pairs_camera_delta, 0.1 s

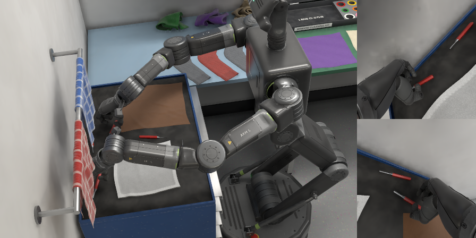R -261 22 1816, 6 69 72, -97 -14 21, 12, tips 17 27 107, 17 66 107, 6 44 74, -10 40 66, -21 39 60. L -291 216 1632, 7 69 72, 99 2 -12, 11, tips 17 -28 106, 18 -66 108, 6 -43 74, -10 -40 66, -21 -39 60. Base. Camera 2286, -6 -69 -72

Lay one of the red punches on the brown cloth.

R: position x=+0 y=+5 z=+4 grip=+1 thumb thumb_x=+0 thumb_y=-1 thumb_z=-1 index index_x=+0 index_y=+0 index_z=+0 middle middle_x=+0 middle_y=+0 middle_z=+0 ring ring_x=+0 ring_y=+0 ring_z=+0 little little_x=+0 little_y=+0 little_z=+0 | L: position x=+0 y=+4 z=+5 rotation rx=+0.0 ry=-0.3 rz=+0.3 grip=-1 thumb thumb_x=+0 thumb_y=+0 thumb_z=+0 index index_x=+0 index_y=+0 index_z=+0 middle middle_x=+0 middle_y=+0 middle_z=+0 ring ring_x=+0 ring_y=+0 ring_z=+0 little little_x=+0 little_y=+0 little_z=+1 | base forward=+0 left=+0 turn_left=+0.0
